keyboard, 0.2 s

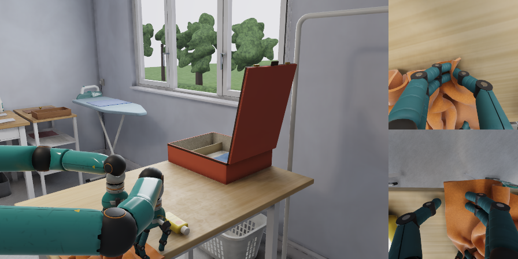R -134 605 870, -2 100 -2, -71 -2 -70, 45, tips 0 -32 146, 12 30 147, -12 31 147. L -277 606 991, -5 100 -2, 91 6 42, 0, tips 0 6 146, 12 -10 146, -12 -10 146. Base. Camera 624, 0 25 97, 100 1 0

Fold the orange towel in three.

R> d1 f2 x1
